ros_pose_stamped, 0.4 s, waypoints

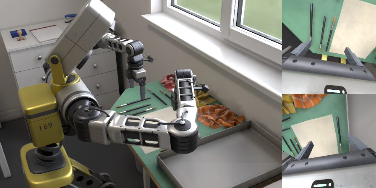R 450 -142 117, 14 19 -97, 0 -98 -20, 110. L 377 135 122, 0 0 -100, -1 -100 0, 110. Base. Camera -151 -1078 875, 35 79 -50, 90 -44 -5
right_pose: {position: {x: 0.4495, y: -0.1423, z: 0.1165}, orientation: {x: -0.993, y: 0.006, z: -0.068, w: 0.098}}
right_gripper: {position: 0.1100}
left_pose: {position: {x: 0.3766, y: 0.1352, z: 0.1215}, orientation: {x: -1.000, y: 0.006, z: 0.000, w: 0.000}}
left_gripper: {position: 0.1100}
base: {forward: 0.0000, left: 0.0000, turn_left: 0.000}

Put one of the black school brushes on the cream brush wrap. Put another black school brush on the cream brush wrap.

right_pose: {position: {x: 0.4250, y: -0.1649, z: 0.1213}, orientation: {x: -1.000, y: 0.006, z: -0.001, w: 0.001}}
left_pose: {position: {x: 0.3767, y: 0.1352, z: 0.1220}, orientation: {x: -1.000, y: 0.006, z: 0.000, w: 0.000}}
